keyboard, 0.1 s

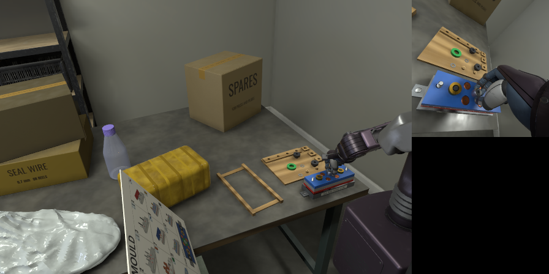R 396 672 817, 0 100 0, 6 0 100, 6, tips 7 29 103, 20 50 105, 4 46 103, -9 36 47, -18 35 43. Base. Camera 741, -4 52 85, 100 7 0

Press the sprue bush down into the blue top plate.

> a1 e3 x6
